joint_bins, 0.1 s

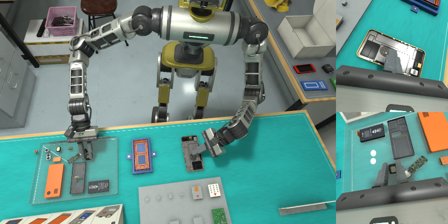R joints 15 66 -23 95 -117 40 5, 527 -407 25, 70 14 -70, 20 -98 0, 19. L joints 23 20 -27 102 -125 74 -34, 472 42 17, 28 -66 -69, -92 -38 0, 0. Torso joints 368. Base. Camera 738 -104 840, -48 2 -88, -7 100 6

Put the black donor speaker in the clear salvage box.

127 128 128 128 127 127 128 78 128 128 128 128 128 128 128 1 128 128 128 128
